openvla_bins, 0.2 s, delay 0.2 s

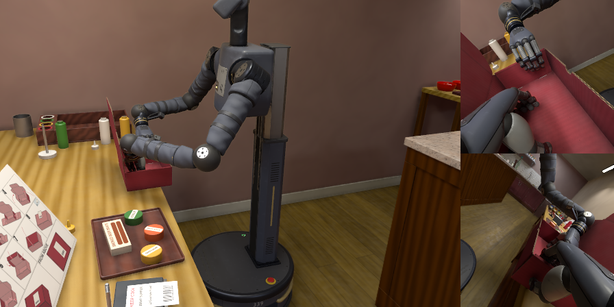R -361 1 1751, 9 99 8, 36 4 -93, 17, tips 15 36 122, 21 67 126, 4 68 125, -12 68 121, -28 67 109. L -357 86 1596, 18 86 48, 39 38 -84, 69, tips 14 -5 124, 21 -90 126, 5 -90 125, -12 -91 121, -28 -93 108. Base. Camera 1480, 2 -93 -37

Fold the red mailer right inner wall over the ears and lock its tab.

128 127 127 125 130 127 0 128 130 127 128 127 128 128 128 128 128 128 128 128 127 128 128 128 128 128 128 128 187 128 128 128 128 128 128 128 128 128 128 128 128 128 128 128 128 128 128
